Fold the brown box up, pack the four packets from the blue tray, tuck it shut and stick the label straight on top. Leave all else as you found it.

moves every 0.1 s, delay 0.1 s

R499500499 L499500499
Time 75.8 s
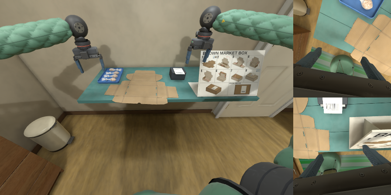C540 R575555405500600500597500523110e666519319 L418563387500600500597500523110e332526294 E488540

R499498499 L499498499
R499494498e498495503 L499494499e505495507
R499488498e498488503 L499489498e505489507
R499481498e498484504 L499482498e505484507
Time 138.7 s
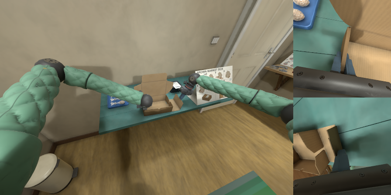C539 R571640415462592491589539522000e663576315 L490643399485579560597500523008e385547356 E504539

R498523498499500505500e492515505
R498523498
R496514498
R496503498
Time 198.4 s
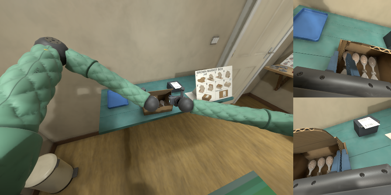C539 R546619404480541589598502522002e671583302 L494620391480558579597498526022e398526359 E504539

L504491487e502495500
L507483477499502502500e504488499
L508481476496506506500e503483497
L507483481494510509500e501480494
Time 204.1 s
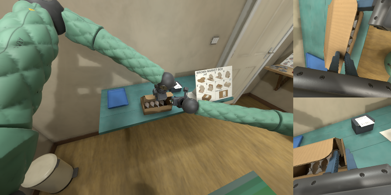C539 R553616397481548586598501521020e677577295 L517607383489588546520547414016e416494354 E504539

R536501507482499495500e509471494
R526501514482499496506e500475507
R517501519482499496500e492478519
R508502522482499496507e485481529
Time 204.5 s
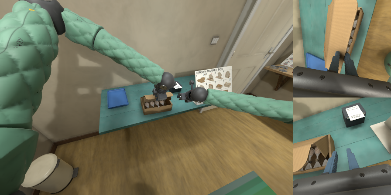C539 R565616403484570570597500523026e679565296 L517607383489588546520547414015e415494354 E504539

R500501524482500496500
R497501526482500496506 L501501499
R495502526483500496500
R495502527483500496506
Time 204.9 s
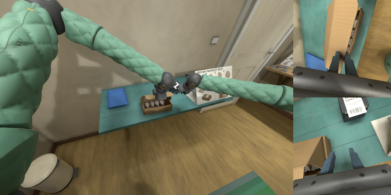C539 R564617415489587548597500523039e670559310 L517607383489588546520547414015e415494353 E504539

R495501528482500496500
R495502527482501496507e461493543
R494502526483501496500e460492541
R491503526483500496508
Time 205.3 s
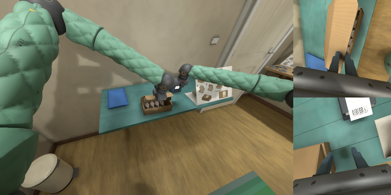C539 R561619426494596526597500523052e659557322 L517608382489588546520547414016e416495353 E504539

R488504523483500496500
R481504520484500496512 L501499500500500500497
R473510514484500496500
R464513508484500496512 L501501499500500500492
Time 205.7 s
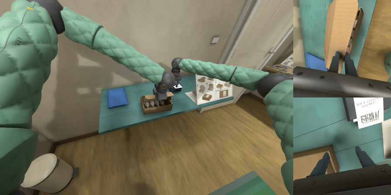C539 R554619436500600500597500523072e640554338 L517606382489588546520547414015e416494353 E504539

R456514501486500497500e439510534
R453516497488500497512e440511529 L501502498500500500504
R454516495489500497500e440514526
R454519492490500498504e443516521
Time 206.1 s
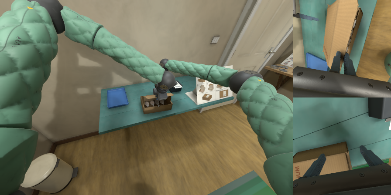C539 R534626436505597478597500523096e618557350 L517606382489588546520547414011e416494352 E504539

R460522488494500499500 L501501499
R469519485497500499500 L502499499
R483514482
R495506482
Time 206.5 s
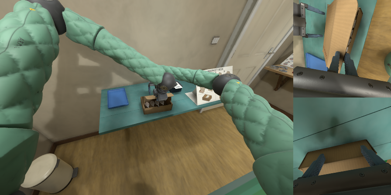C539 R518636429508595470597499523100e603564355 L518607382489588546520547414015e417494353 E504539

R502502482
R503501486
hold
hold
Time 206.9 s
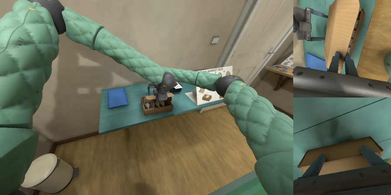C539 R518636425507595471597499522100e606565354 L518607382490588546520547414016e417494353 E504539

hold
R501501498
hold
L500505501504500501500
L500508502511500503500
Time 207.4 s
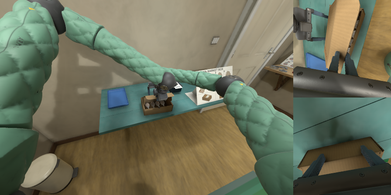C539 R518636425507595471597499522100e606565354 L518607382490588546520547414016e417494353 E504539

L500511502516500504500
L500512502517500504500e527504505
L500513503517500504500e529506505
Re490501503 L499513504518500504500e529510507
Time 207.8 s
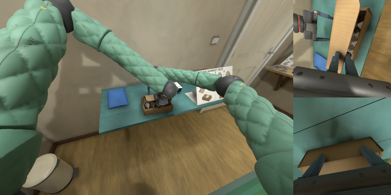C539 R518636425507595471597500522100e606565354 L518610382485574566517568428017e431492354 E504539

L499515505517500504500e528514508
L499517505516500504500e524522511
L499519506510500502500e505534515
L499520507502500500506e488536515
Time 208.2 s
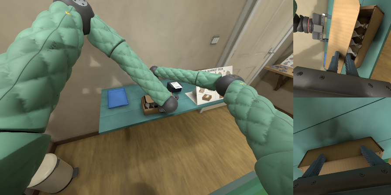C539 R518636425507595470598500522100e606564355 L517614383481556581512583445019e440496357 E504539

L498521507494500499500
L498521507487500497500
L499517505483500496500
L500513500483499497500
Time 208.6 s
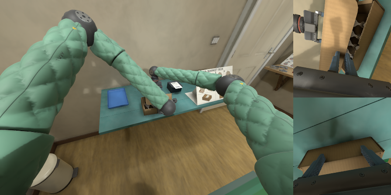C539 R518636425507595470598500522100e606564354 L517623386483564575514577438015e432507361 E504539

L500508499490499498500
R502500498
L501502499499500500500
hold
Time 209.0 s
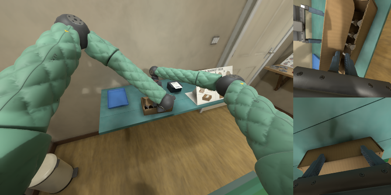C539 R518636425507595470598500522100e606564354 L517625386484573567517569429015e428508361 E504539

hold
R501500499500500500500 L501500499
hold
hold
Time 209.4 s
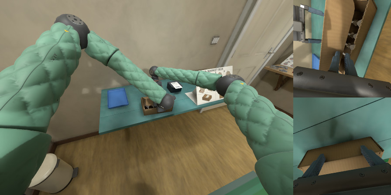C539 R518636425507595470598500522100e606564354 L517625386484573567517569429014e428508361 E504539

hold
hold
L500504500498500499500
L500508500495500499500
L500513498489500498500
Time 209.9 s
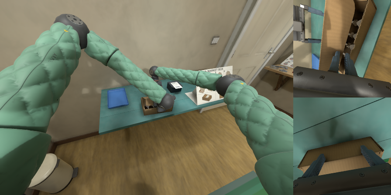C539 R518636425507595470598500522100e606564354 L517626386485574565517567428015e427509361 E504539

L501516496485500497500
L501519496484500496500
L501521496485500496500e482520503
L501514498491500498500
